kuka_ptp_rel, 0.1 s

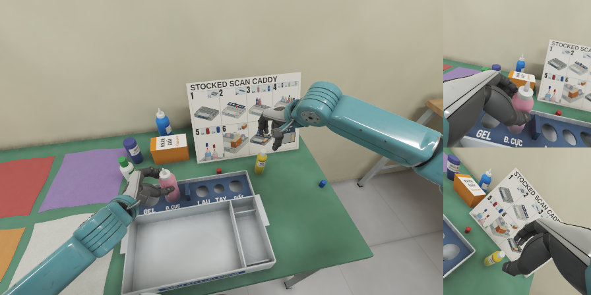R joints 65 38 -69 99 46 -66 40, 539 -143 203, 0 0 -100, 94 34 0, 54, tips 15 12 125, 22 82 125, 4 82 126. L joints -3 36 -31 125 -12 -51 110, 429 162 140, 46 -61 -64, -80 -61 0, 40, tips 15 -18 124, 21 -73 125, 4 -73 125. Torso joints 413. Base. Head 0 49. Camera 115 0 647, 66 0 -75, 0 -100 0

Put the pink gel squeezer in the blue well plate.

R: GRIP(54.6)
L: PTP_REL {A1 0.00, A2 -0.35, A3 -0.12, A4 -0.46, A5 -0.31, A6 0.28, A7 -0.02}
L: GRIP(25.8)
